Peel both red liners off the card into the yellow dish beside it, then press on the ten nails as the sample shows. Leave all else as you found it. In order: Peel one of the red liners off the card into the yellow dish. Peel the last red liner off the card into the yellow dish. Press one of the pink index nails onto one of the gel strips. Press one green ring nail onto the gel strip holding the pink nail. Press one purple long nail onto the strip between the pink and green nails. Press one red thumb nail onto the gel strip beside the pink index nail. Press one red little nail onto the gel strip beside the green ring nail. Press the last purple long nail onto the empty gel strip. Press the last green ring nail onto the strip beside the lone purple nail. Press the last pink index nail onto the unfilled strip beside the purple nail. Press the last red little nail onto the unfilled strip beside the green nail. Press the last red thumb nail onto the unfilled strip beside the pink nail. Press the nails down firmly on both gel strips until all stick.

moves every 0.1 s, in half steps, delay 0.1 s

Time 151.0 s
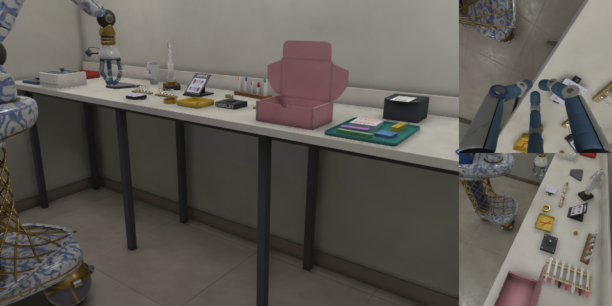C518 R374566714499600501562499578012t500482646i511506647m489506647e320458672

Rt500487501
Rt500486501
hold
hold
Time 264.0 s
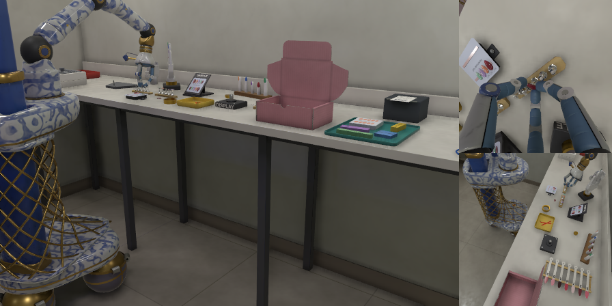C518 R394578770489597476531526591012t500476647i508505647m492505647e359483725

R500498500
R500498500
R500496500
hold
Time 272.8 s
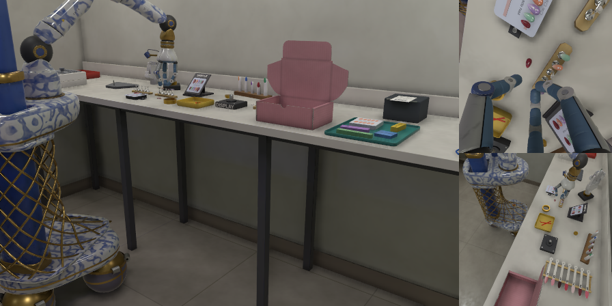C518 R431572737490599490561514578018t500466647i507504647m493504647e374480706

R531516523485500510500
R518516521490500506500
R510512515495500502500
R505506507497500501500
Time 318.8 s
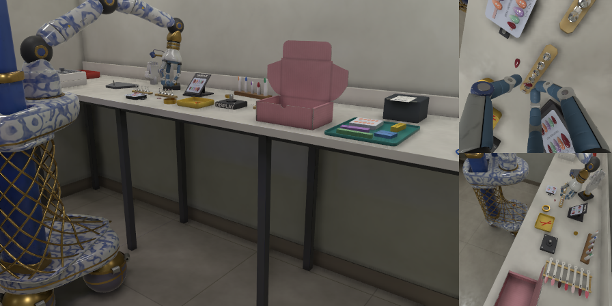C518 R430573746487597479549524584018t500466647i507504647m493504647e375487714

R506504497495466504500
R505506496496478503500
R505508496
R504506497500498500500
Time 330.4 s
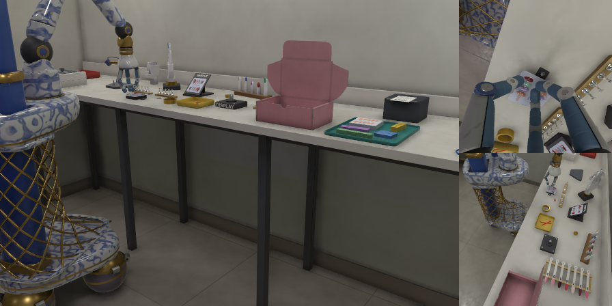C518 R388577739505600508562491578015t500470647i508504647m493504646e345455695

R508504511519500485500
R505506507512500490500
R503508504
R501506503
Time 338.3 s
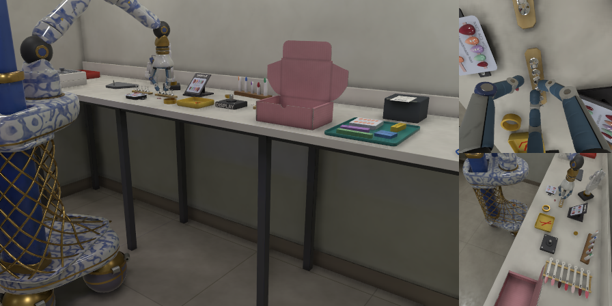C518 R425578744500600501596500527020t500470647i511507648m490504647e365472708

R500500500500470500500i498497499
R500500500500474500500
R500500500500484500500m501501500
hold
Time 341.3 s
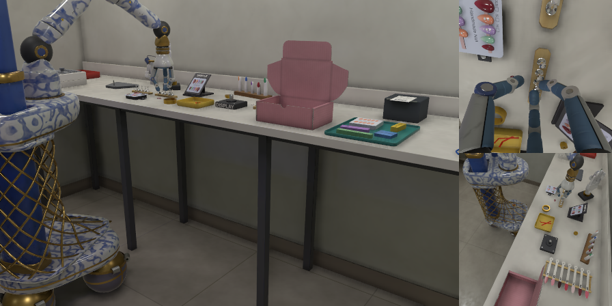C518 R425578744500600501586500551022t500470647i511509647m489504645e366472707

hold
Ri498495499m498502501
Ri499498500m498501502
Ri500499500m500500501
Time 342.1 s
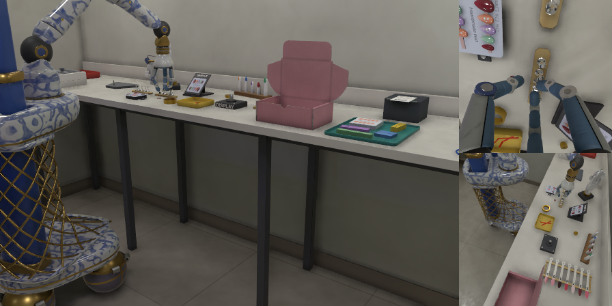C518 R425578743500600501586500551021t500470647i510505646m488506646e366472707

hold
R498496499500502500500m500501501
R498494499500506500500
R500492500500518500500
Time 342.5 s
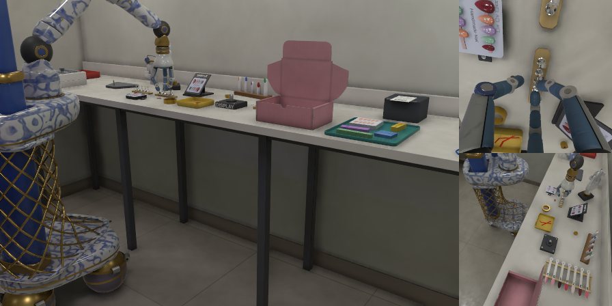C518 R424577743500600501588500548021t500470647i510505646m488507647e365472707

R501494503500530500500
R499496502500538500500
R499500502500538500500
R500500500500538500500
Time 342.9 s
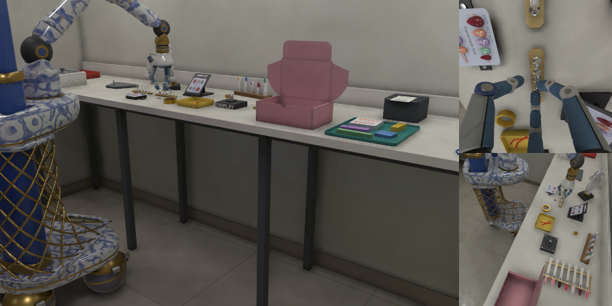C518 R424576744500600501596500527021t500470647i510505646m488507647e364472708

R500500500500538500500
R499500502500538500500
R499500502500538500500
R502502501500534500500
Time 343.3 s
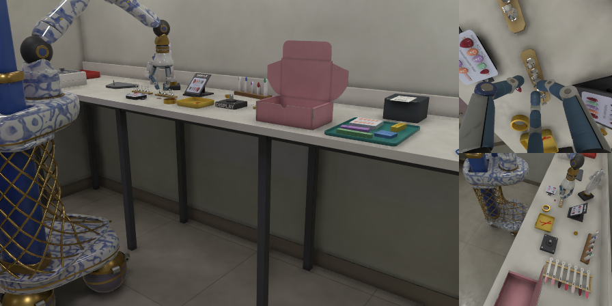C518 R425577744500600501600500499021t500470647i510505646m488507647e363472710

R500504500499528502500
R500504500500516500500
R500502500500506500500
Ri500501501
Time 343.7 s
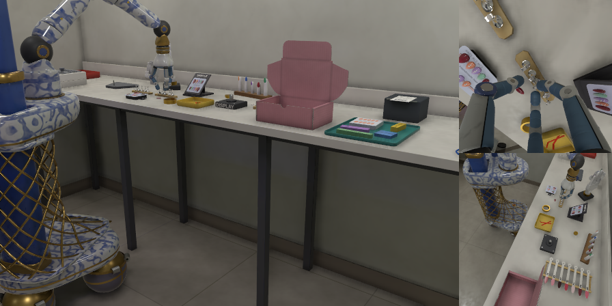C518 R425577744499600501599501486021t500470647i510505646m488507647e363473711

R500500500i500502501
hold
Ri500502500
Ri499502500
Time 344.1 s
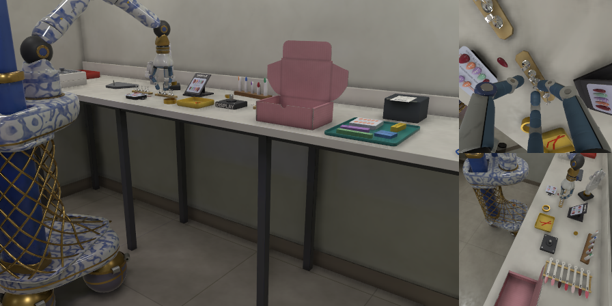C518 R425577744499600501599501486022t500470647i510507647m488507647e363473711

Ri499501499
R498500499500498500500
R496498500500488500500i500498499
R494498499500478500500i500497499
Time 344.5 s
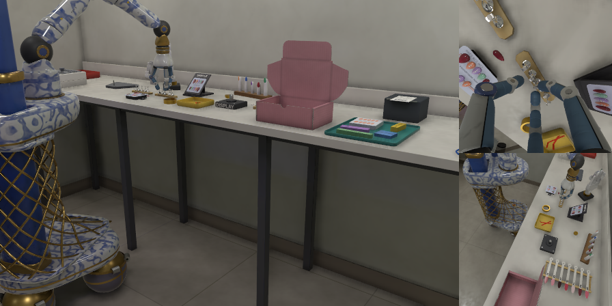C518 R424577744499600501599501489022t500470647i510507647m488507647e363473711

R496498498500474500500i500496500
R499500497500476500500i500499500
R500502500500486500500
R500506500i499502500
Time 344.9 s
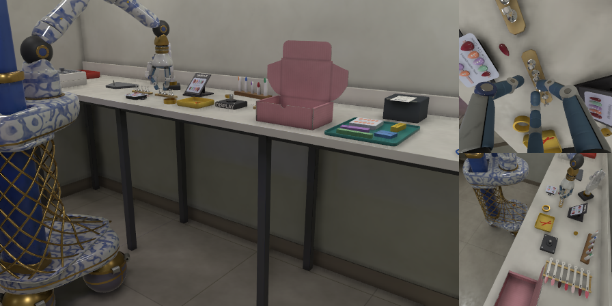C518 R424577744499600501600501505021t500470647i511505646m488507647e363472710

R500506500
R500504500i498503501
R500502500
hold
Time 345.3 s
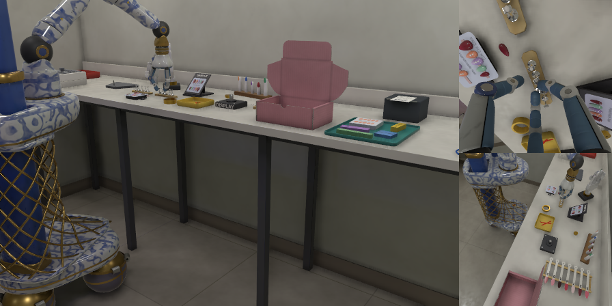C518 R424578744499600501600501505022t500470647i510507648m488507647e363472710

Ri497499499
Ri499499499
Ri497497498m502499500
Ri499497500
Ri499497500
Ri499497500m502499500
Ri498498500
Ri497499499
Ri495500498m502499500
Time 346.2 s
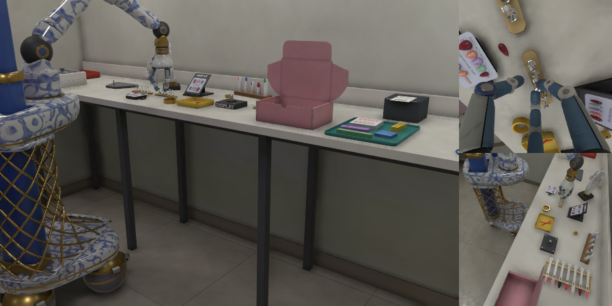C518 R424578744499600501600501505019t500470647i510504648m490506648e363472710

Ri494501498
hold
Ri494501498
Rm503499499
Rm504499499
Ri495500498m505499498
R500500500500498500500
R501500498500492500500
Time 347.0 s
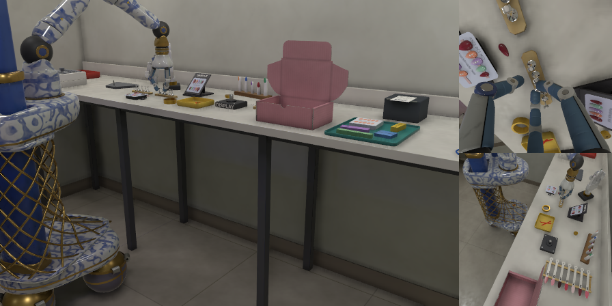C518 R424578744499600501600501505019t500470647i509505648m490506648e363472710

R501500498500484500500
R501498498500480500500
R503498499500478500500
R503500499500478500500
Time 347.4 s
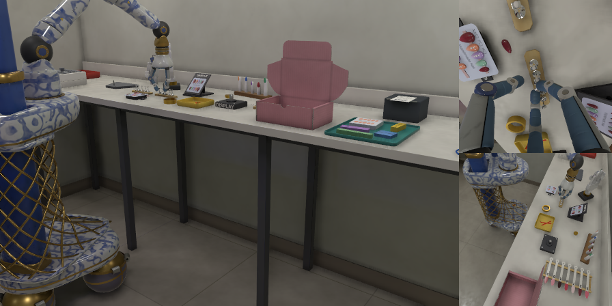C518 R424578744499600501598501518019t500470647i509505648m490506648e364472709

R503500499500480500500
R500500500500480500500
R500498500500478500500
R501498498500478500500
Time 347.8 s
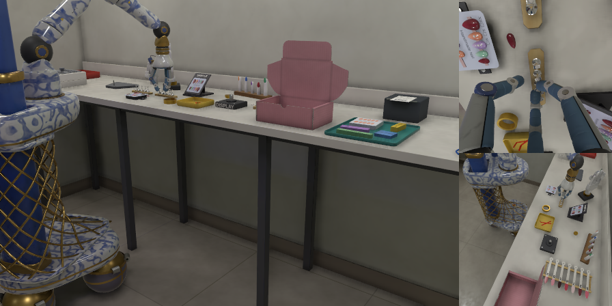C518 R424578744499600500594501533019t500470647i509505648m490506648e365472708

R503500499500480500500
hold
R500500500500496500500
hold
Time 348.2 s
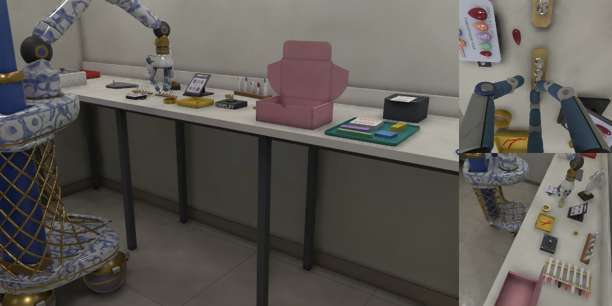C518 R424578743499600500591500542019t500470647i509505648m490505648e365472708

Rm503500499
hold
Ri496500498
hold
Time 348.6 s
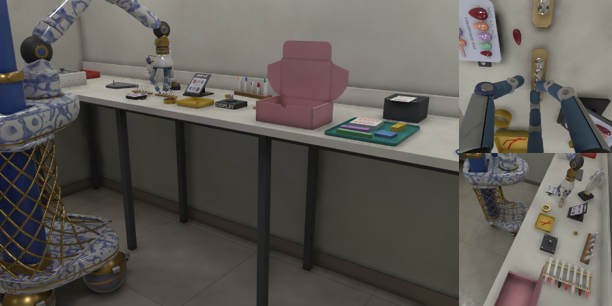C518 R424578743499600500591500542019t500470647i509505648m490505648e365472708

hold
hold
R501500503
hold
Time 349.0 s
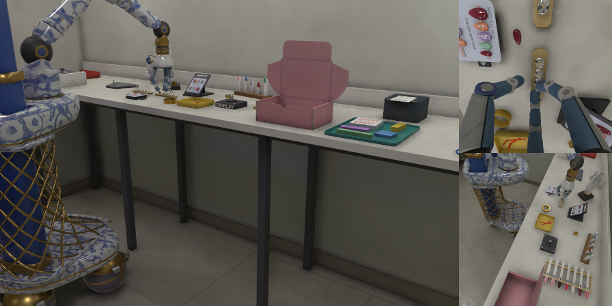C518 R424578744499600500591500542019t500470647i509505647m489505648e365472708

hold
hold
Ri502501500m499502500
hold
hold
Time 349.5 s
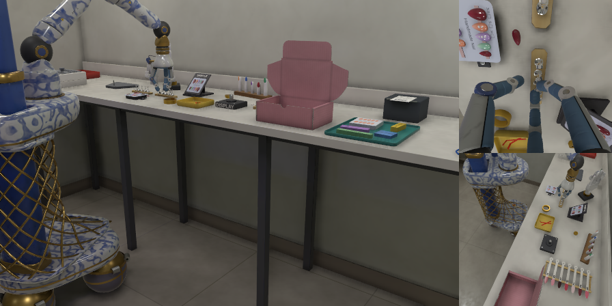C518 R424578744499600500591500542020t500470647i510506647m489505648e365472708

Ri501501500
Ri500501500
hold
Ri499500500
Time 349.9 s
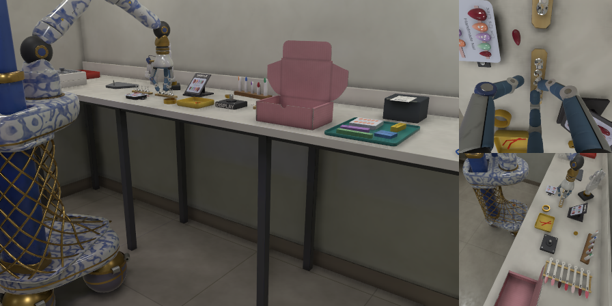C518 R424578744499600500591500542021t500470647i511507648m489505647e365472708

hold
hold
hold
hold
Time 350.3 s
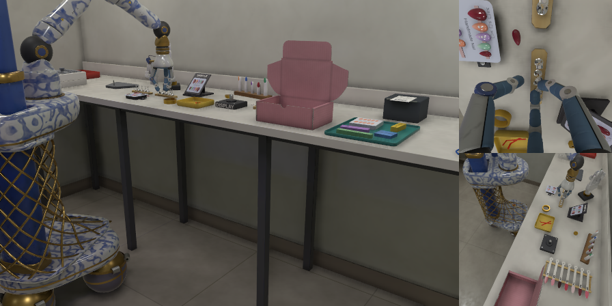C518 R424578744499600500591500542021t500470647i511506648m489505647e365472708

R500498500
R500496500
R500492500
R500488500
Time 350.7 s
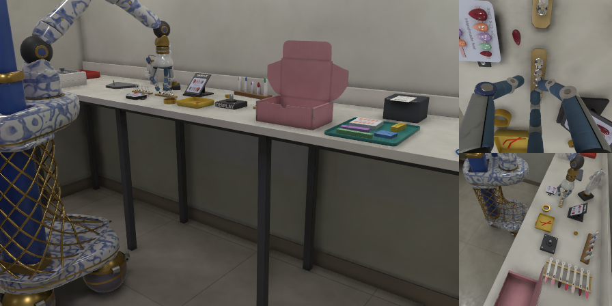C518 R424577744499600500591500542021t500470647i511506648m489506648e365472708

R500486500
R500486500
R500488500
R500492500
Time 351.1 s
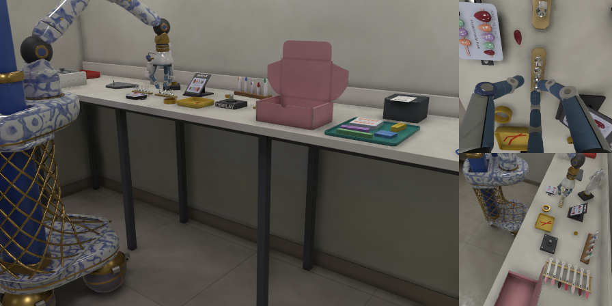C518 R425575744499600500591500542021t500470647i511506648m488507648e364471707

R500496500
hold
hold
R498502499
R498506499
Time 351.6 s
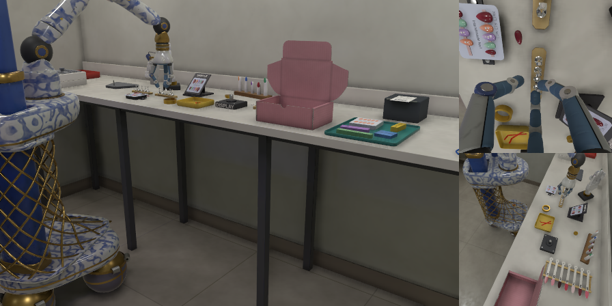C518 R424574744499600500591500542021t500470647i511506648m488507648e364471707

R498508499
R499510497
R499510497
R500510500
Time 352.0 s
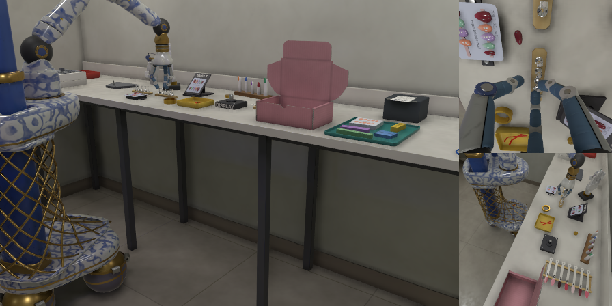C518 R424576743499600500591500542021t500470647i511506648m488507648e365471707

R499508502
R500506500
R500504500
hold
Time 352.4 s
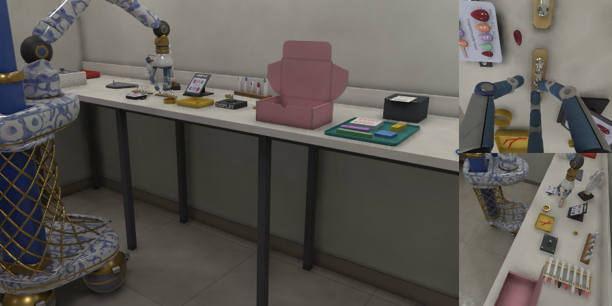C518 R424578743499600500591500542021t500470647i511506648m488507648e365472708

R500502500
hold
Rm499501500
hold
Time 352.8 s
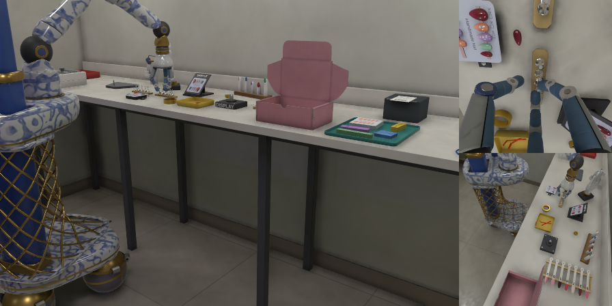C518 R424578743499600500591500542021t500470647i511506648m489506648e365472708

hold
hold
hold
Ri501500499m495503499
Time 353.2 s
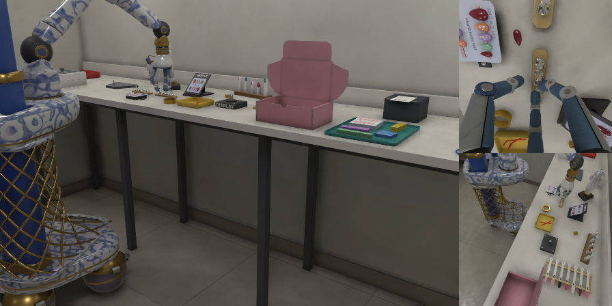C518 R424578743499600500591500542021t500470647i511506648m489506647e365472708

Rm495504499
Rm495504499
Rm497502500
R500500500m501499500
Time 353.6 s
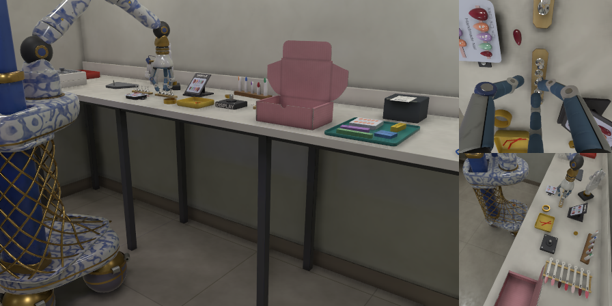C518 R424578743499600500591500542025t500470647i511506647m484510646e365472708

hold
Rm503498501
hold
Rm501499500
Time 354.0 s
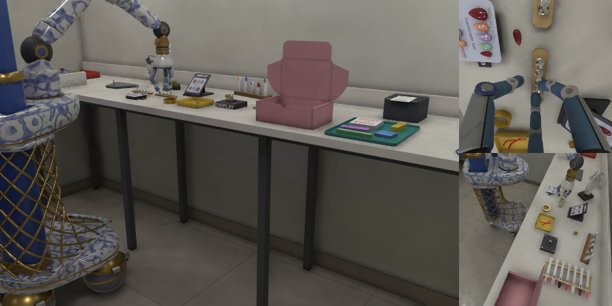C518 R424578743499600500591500542024t500470647i512506647m486508647e365472708

hold
hold
hold
hold
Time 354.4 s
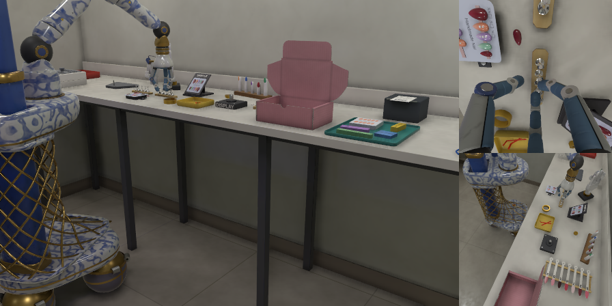C518 R424578743499600500591500542023t500470647i512506647m487508646e365472708

hold
R500498500
R500496500
R500494500
hold
R500496500
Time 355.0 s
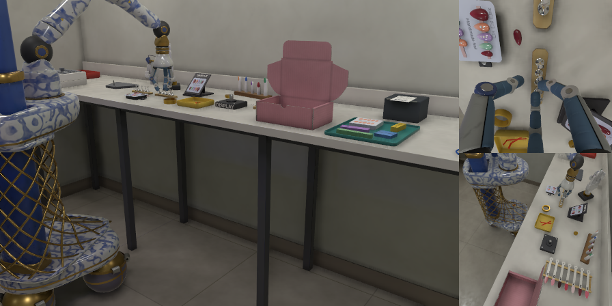C518 R424577743499600500591500542023t500470647i512506647m487508646e365472707

hold
hold
hold
R500490500
R500482500
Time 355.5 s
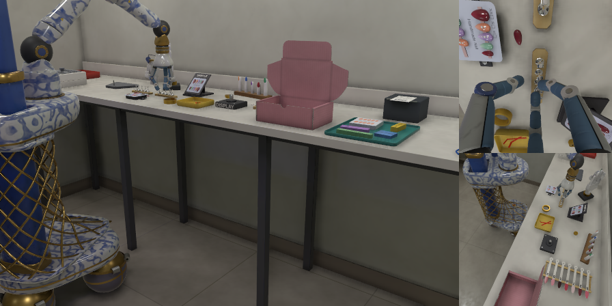C518 R424577743499600500591501542023t500470647i512506647m487508646e365472707

R495480502500498500500
R488482501500494500500
R478488502500484500500
R473492504500472500500
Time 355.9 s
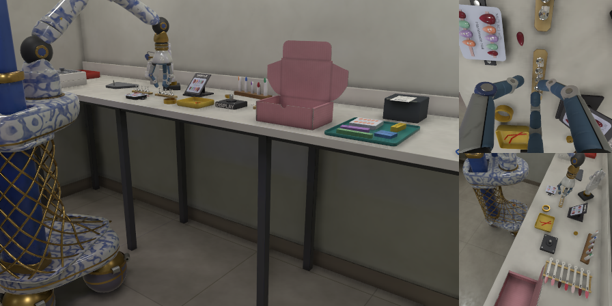C518 R423573744500600500589500545023t500470647i512506647m487508646e362469706

R467498503500466500500
R464498504500466500500
R461500505500466500500
R461500505500464500500
